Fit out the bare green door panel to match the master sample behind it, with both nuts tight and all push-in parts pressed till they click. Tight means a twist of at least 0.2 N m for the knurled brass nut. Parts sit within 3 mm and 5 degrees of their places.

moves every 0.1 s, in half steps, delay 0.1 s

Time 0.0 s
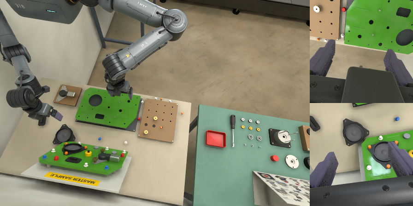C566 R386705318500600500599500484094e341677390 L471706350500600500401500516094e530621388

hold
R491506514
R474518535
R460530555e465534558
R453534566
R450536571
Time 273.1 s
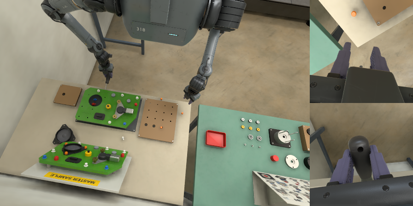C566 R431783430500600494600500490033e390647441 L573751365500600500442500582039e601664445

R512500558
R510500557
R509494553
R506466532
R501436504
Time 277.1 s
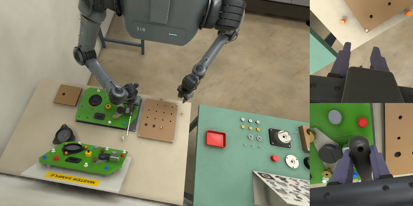C566 R484756353500600500599500486033e422682397 L563750367500600500442500581039e616665435

R598500474500502500500e565500414
R596500473500502500500e575498428
R594500473500502500500e578500449
R587500476500504500500
R568500480
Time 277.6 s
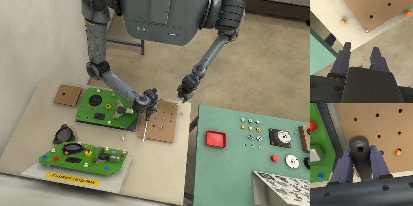C566 R511757346500600500599500484033e442683377 L563750367500600500442500582039e616665435

R546500487
R522498494
hold
hold
hold
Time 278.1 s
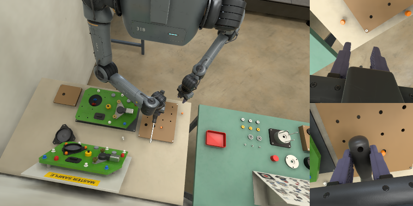C566 R520757344500600500598501483033e452683373 L563750367500600500442500582039e616665435

hold
hold
hold
L498500500
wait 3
B500501500
B499506500
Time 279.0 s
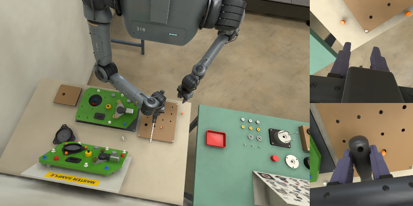C566 R520757344500600500598500483033e452683373 L563750367500600500442500582039e616665434

B498514500
B496523500
B495530500
B494536499
B494542499
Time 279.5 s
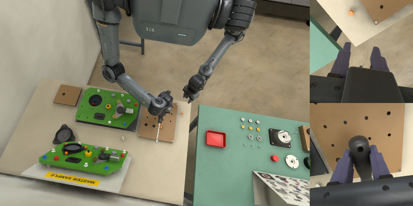C566 R533757344500600500598500483033e466683373 L576751367500600500442500582039e630665434

B493548500
B491554500
B490558499
B490561499
L500500500 B490564500
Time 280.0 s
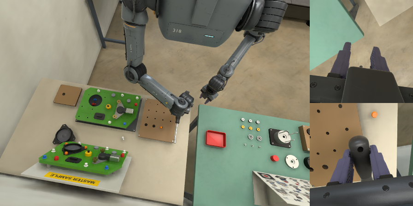C566 R564757343500600500598500482033e496683373 L607750367500600500442500582039e660665434

B490567500
B489569499
B489569499
B489568499
B489567500
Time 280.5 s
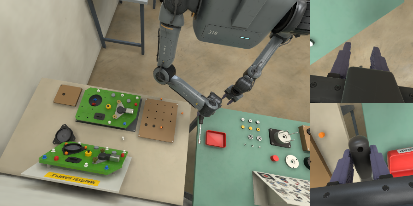C566 R602757343500600500598500482033e535683372 L646751366500600500443500582039e699665433

B490565500
R500500500 B490563499
B491560499
B491556500
B492550500
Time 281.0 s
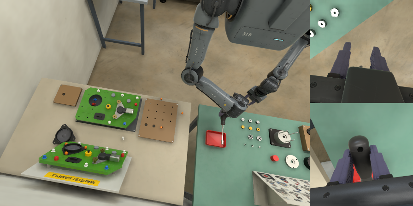C566 R634757342500600500598500482033e564683372 L678750365500600500443500582039e728665432

B493544499
B494538499
B495532500
B496525500
B497518500
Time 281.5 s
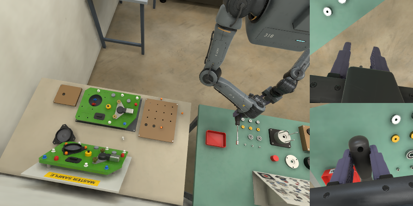C566 R658757342500600500598500482033e590683372 L701750365500600500443500582039e754665432

B498511500
hold
hold
hold
hold
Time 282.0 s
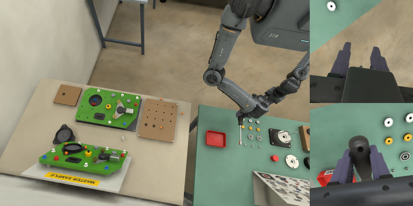C566 R660757342499600500598501482033e593683372 L703751365500600500443500582039e757665432

hold
hold
R503538505
R506576509498498500500
R502588509
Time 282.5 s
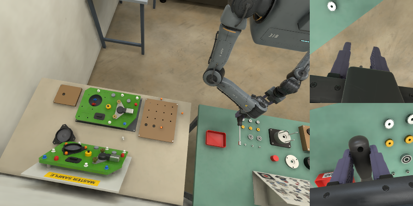C566 R661765343499600501598501483033e592683372 L704751365500600500443500582039e757665432

R498582500
R499566496e507494485
R500550498
R500534500
R500522502
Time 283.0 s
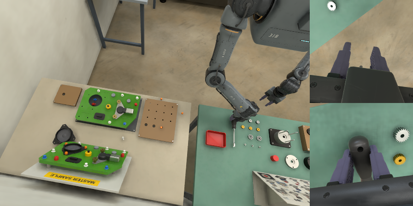C566 R661782343500600500599500483033e594682370 L704750365500600500443500582039e757665432

R500512500
R500506498
R500504500
hold
hold
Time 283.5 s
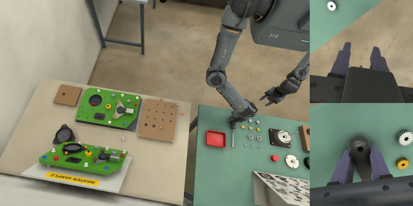C566 R661784343500600499598500483033e594682370 L704750365500600500443500582039e757665432

hold
hold
R500500500502500500525
hold
hold
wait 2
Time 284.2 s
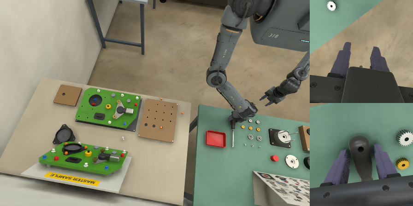C566 R661784343500600500599500483058e595682369 L704751365500600500443500582039e757665432

hold
hold
R500492500
R500478500
R500454502
R500432502e480502506
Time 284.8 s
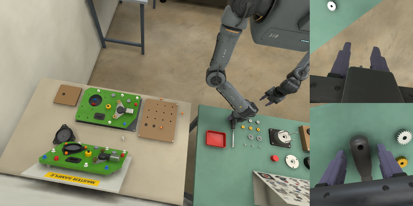C566 R661780343500600500598500483058e592682370 L704750365500600500443500582039e757665432

R500414500e488502508
R500408498e501506513
R500432498
R500460498
R500472498
